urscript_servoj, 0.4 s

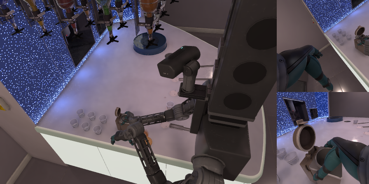R joints 23 10 -25 57 -38 -59 140, 651 -323 122, 64 0 -77, 4 -100 4, 90, tips 15 -8 124, 20 98 125, 3 96 126, -12 98 122. L joints 23 2 -39 111 -7 -99 37, 502 8 370, 0 0 -100, -100 0 0, 96, tips 15 12 123, 21 -106 124, 4 -106 125, -13 -107 122. Torso joints 695. Base. Camera 150 554 1453, 25 -65 -72, -96 -28 -8
servoj([0.3933, 0.1832, -0.4361, 0.9868, -0.6562, -1.0335, 2.4378]) # right
rq_move(17) # right
set_thumb([0.015, -0.008, 0.124]) # right
set_index([0.020, 0.098, 0.125]) # right
set_middle([0.003, 0.096, 0.126]) # right
set_ring([-0.012, 0.098, 0.122]) # right
servoj([0.4046, 0.0270, -0.6767, 1.9305, -0.1306, -1.7243, 0.6460]) # left
rq_move(0) # left
set_thumb([0.015, 0.012, 0.123]) # left
set_index([0.021, -0.106, 0.124]) # left
set_middle([0.004, -0.106, 0.125]) # left
set_ring([-0.013, -0.107, 0.122]) # left
set_torso([0.695])
set_base([0.000, 0.000, 0.0000])

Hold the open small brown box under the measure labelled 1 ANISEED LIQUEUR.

servoj([0.3581, 0.2095, -0.3984, 1.1677, -0.5965, -1.1321, 2.3149]) # right
rq_move(56) # right
set_thumb([0.015, 0.039, 0.125]) # right
set_index([0.020, 0.071, 0.126]) # right
set_middle([0.004, 0.069, 0.122]) # right
set_ring([-0.012, 0.095, 0.122]) # right
servoj([0.4052, 0.0265, -0.6767, 1.9288, -0.1307, -1.7226, 0.6463]) # left
set_base([0.000, 0.000, 0.0001])
